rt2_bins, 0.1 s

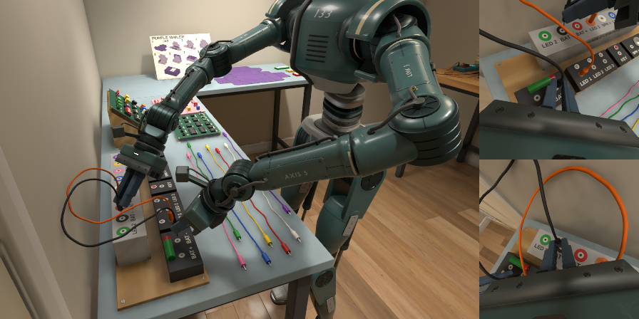R 656 146 948, 58 40 -71, 58 -82 0, 11. L 547 230 909, 53 -45 -72, -64 -77 1, 11. Base. Camera 609 776 1365, -31 -82 -48, -94 35 0

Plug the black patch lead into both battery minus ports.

0 128 128 127 128 128 128 255 128 128 127 128 128 128 255 128 128 128
